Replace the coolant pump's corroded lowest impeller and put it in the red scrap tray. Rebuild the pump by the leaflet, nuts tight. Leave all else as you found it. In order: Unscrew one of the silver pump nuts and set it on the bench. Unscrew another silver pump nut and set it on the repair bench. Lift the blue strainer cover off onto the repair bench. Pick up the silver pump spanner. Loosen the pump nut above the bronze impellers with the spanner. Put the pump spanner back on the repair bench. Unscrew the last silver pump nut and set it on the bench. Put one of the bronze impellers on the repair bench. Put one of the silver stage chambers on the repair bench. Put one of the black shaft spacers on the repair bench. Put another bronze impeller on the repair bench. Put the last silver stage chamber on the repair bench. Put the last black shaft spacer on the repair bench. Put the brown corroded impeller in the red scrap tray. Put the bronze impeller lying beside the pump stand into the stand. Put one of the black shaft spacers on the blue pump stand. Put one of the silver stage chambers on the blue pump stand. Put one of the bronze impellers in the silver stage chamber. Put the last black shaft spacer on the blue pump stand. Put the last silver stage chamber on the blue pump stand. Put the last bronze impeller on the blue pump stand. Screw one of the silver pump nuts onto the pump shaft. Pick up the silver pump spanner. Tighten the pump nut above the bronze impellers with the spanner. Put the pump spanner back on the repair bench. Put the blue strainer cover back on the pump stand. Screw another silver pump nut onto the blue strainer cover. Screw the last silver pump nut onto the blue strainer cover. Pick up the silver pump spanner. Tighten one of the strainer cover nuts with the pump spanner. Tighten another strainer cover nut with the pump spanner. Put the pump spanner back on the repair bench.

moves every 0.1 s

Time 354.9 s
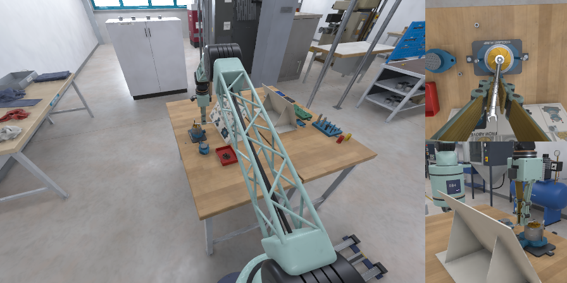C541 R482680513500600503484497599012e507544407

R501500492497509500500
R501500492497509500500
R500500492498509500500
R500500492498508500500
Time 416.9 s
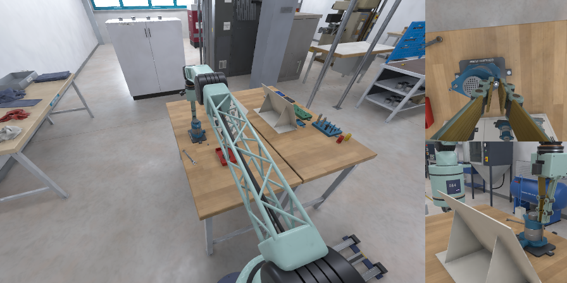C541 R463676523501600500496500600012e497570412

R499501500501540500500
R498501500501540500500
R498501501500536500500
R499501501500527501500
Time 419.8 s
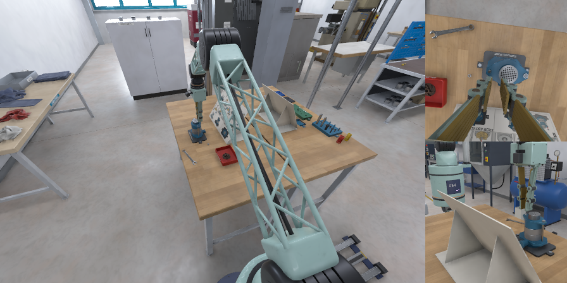C541 R476667504500600501462499592022e504532401

R515505478499462499500
R516508477498463499500
R516509477498463499500
R516515478499462500500
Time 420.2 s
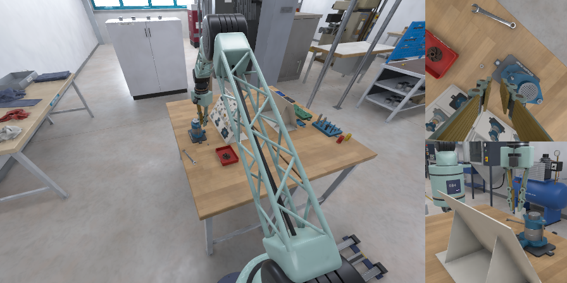C541 R483671494500600501417499556022e507524398

R516520478499462500500
R515529478499464499500
R514539479499465499500
R511546483499472499500
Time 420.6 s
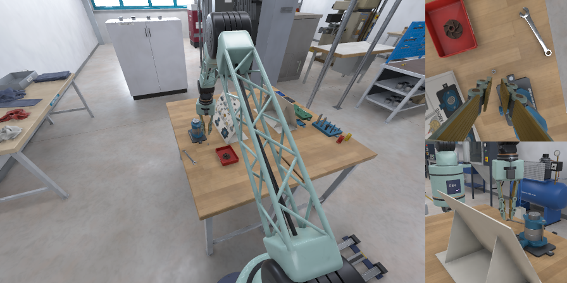C541 R489686485500600501400500505022e510522398

R508548489499481500500
R504541494500490500500
R502529497500496500500
R500514499
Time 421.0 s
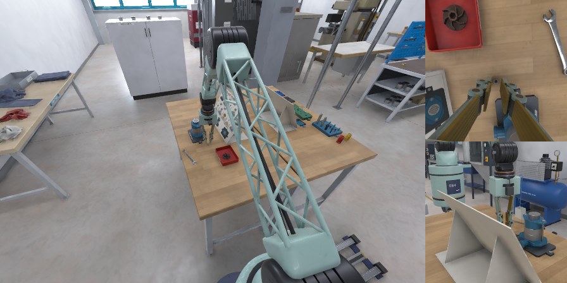C541 R491701483499600500400499490022e510532403

R500506500
hold
hold
R500501501
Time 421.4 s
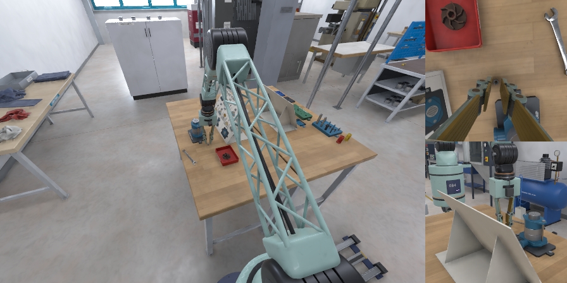C541 R491702483500600500400500491022e510533403

R500507501
R500513501
R500514501
R500511500
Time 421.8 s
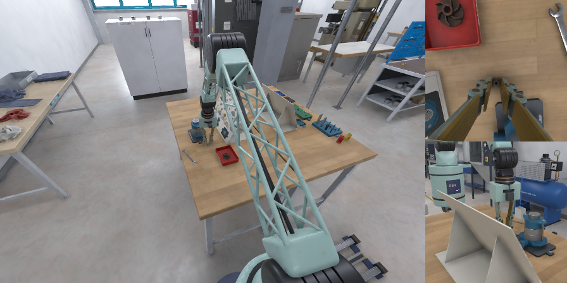C541 R491707483500600500400500491022e509536404

R500506499
hold
hold
R500502500500501500500
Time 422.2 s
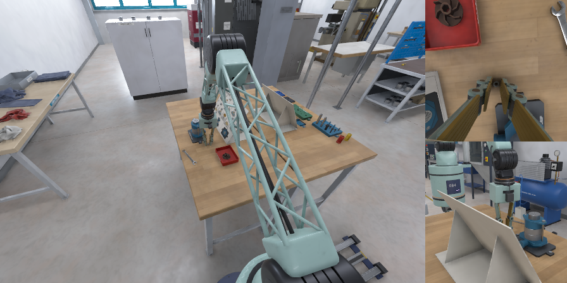C541 R491708483500600500400500491022e509537405

R500501500500501500490
R500501500500500500490
R500501499500500500490
hold
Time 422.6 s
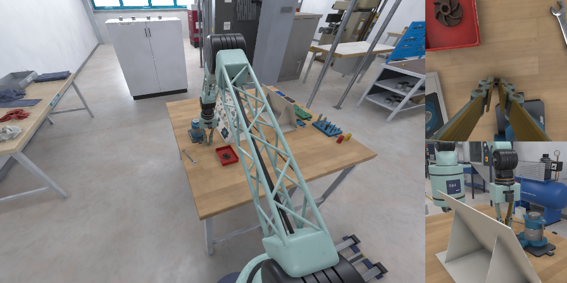C541 R491708483500600500400500491013e509537405

R500501500500500500495
hold
hold
hold
R500490500
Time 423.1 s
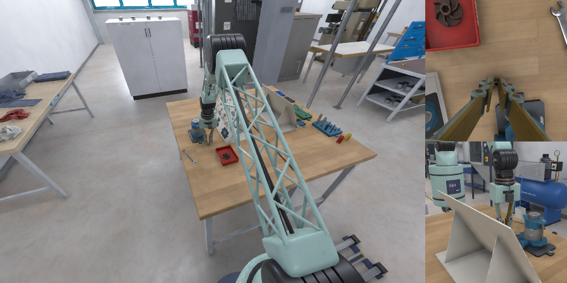C541 R491708483500600500400500491012e509537405

R499477501500499500500
R499462501500496500500
R497454502499492500500
R495449504499486500500
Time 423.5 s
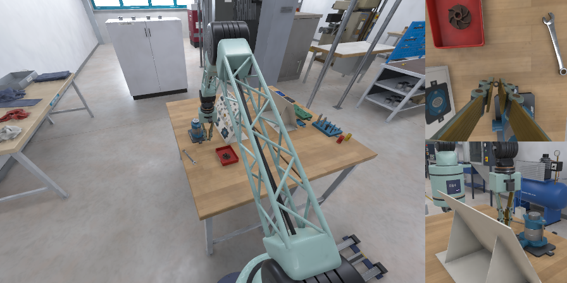C541 R490693483499600501401500485012e510526400

R492449507499480499500
R489455509498472499500
R486462511498465499500
R485472513499461500500
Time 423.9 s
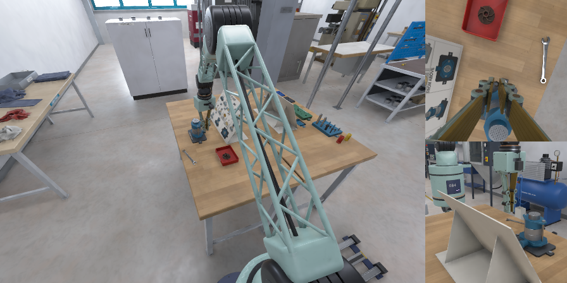C541 R486673487500600500415500447012e509518395

R484480513500459500500
R484488513500459500500
R484493513500459500500
R485498513500459501500
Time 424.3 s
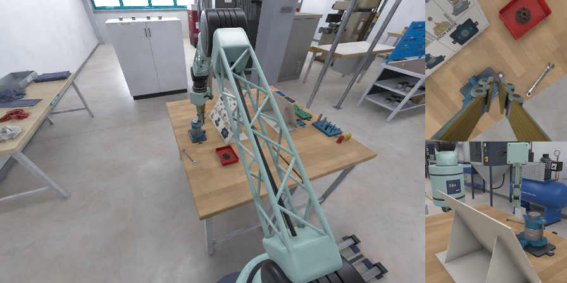C541 R479666493501600499463500407012e506521396

R485501513500459501500
R485504512501462501500
R487505511501466501500
R491507508501476500500
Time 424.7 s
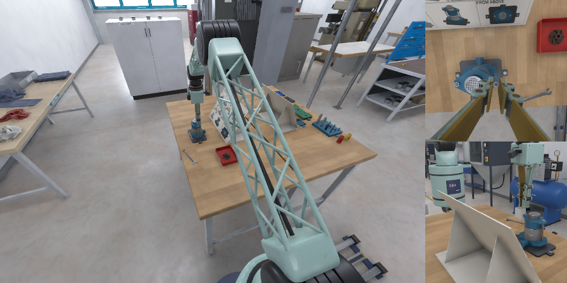C541 R473667498500600499521499402012e502528399

R495509505501486500500
R498506501501494501500
hold
hold
